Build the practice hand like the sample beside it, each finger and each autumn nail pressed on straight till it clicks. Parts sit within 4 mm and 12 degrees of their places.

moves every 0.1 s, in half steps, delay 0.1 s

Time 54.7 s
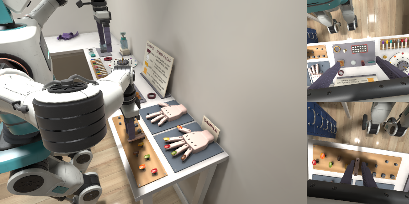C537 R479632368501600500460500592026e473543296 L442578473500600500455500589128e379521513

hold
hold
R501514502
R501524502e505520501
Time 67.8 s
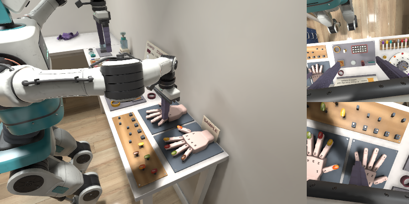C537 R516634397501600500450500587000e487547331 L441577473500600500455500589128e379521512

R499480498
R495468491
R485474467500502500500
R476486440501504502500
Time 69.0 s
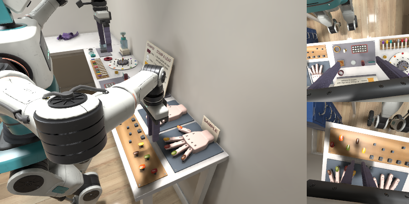C537 R502629360501600500456500590024e473547295 L442577473500600500455500589128e379521513

R469502416
R470504418498504501500
R473512430
R477520446
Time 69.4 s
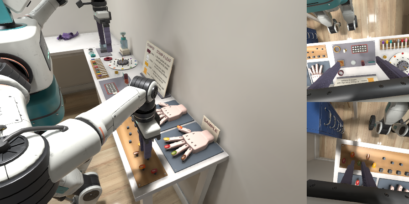C537 R495629342500600501460499592024e459552279 L442578473500600500455500589128e379521513

R487520466
R494516482
hold
R499504498
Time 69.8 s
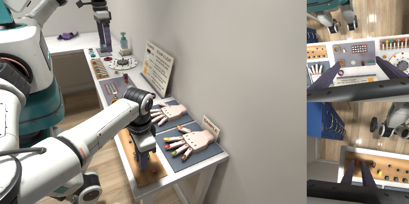C537 R492633336499600500460500592024e452556274 L442578473500600500455500589128e379521513

hold
R500500500
hold
R501508502
R500516500
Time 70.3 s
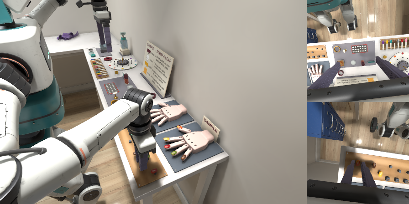C537 R492633336499600500460500592024e452556274 L442578473500600500455500589128e379521513

R500518500
R500516500
R500510500
hold
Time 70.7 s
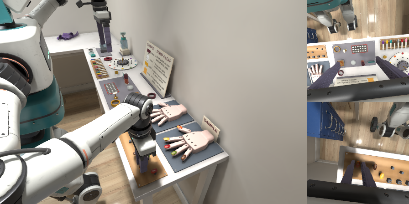C537 R492637336499600500460500592024e452556274 L442578473500600500455500589128e379521513

hold
R500500500502500499476
hold
hold
hold
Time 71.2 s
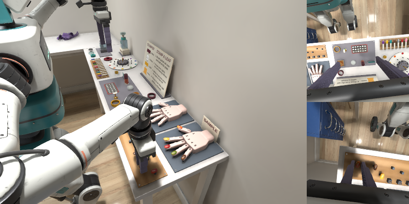C537 R492637336500600500460500592024e452556274 L442578473500600500455500589128e379521513

hold
hold
R500498500
R500490500
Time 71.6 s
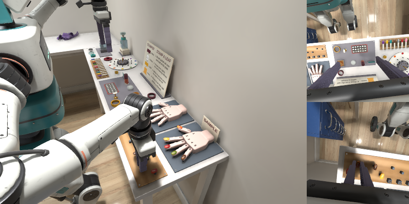C537 R492637336500600500460499592015e452556274 L442578473500600500455500589128e379521513

R499480503500502500500
R502466515498512501500
R507458531498524501500
R511472561500530500500
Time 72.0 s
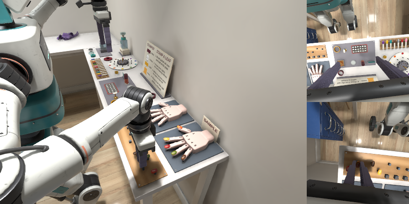C537 R492632338500600500466500594015e452556274 L442578473500600500455500589128e379521513

R516490586500530500500e570464559
R518498596500528500500e576462573
R517498599502528499500e568466580
R515500600502530499500
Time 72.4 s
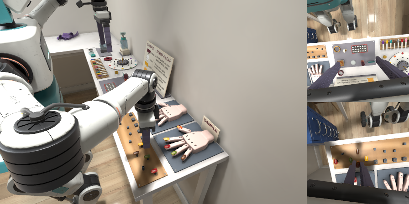C537 R496629357500600499487501599015e466549286 L442577473500600500455500589128e379521512

R519500598502530499500
R517500599502530499500
R516500598502528499500
R516500598502528499500
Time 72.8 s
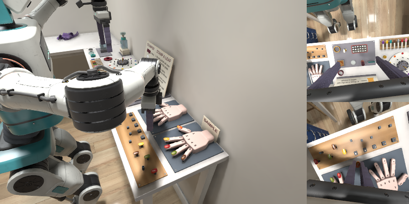C537 R500629379500600499510501599015e479544306 L442578473500600500455500589128e379521512

R519500598502530499500
R519500598502530499500e520494593
R518500596502528499500e514496594
R518500596502528499500e508500595
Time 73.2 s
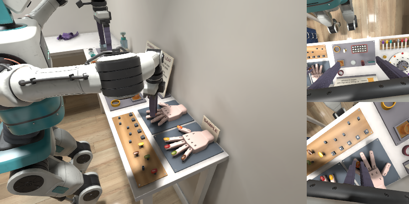C537 R504629400500600499532501595015e486543327 L442578473500600500455500589128e379521512

R517500599502528499500
R517500599502530499500
R517502592502528499500
R521514567502516499500
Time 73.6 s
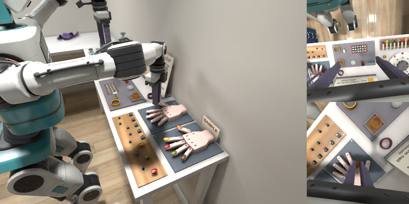C537 R507629422499600500553501585015e486544350 L442578473500600500455500589128e379521512

R523522540
R518522515
R510514501
R505506497
